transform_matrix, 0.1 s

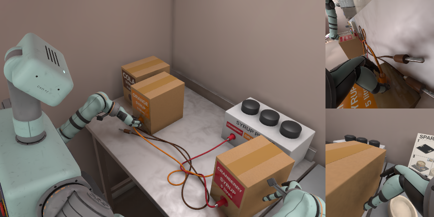R 608 -374 129, 1 58 -81, 100 -2 0, 54, tips 13 -5 105, 13 85 105, 6 37 62. L 491 248 53, 80 14 -58, -8 99 12, 20, tips 13 -17 105, 13 -62 105, 5 -37 62. Base. Camera 28 -587 828, 47 65 -60, 81 -59 0
right matrix: 0.015 1.000 0.014 0.608 0.815 -0.021 0.580 -0.374 0.580 0.003 -0.815 0.129; gripper: 0.054; thumb: 0.013 -0.005 0.105; index: 0.013 0.085 0.105; middle: 0.006 0.037 0.062
left matrix: -0.589 -0.084 0.804 0.491 0.050 0.989 0.140 0.248 -0.807 0.123 -0.578 0.053; gripper: 0.020; thumb: 0.013 -0.017 0.105; index: 0.013 -0.062 0.105; middle: 0.005 -0.037 0.062
base: 0.000 0.000 0.000

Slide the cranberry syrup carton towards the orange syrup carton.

right matrix: 0.015 1.000 0.014 0.607 0.814 -0.020 0.581 -0.358 0.581 0.002 -0.814 0.129; gripper: 0.053
left gripper: 0.019; thumb: 0.013 -0.017 0.104
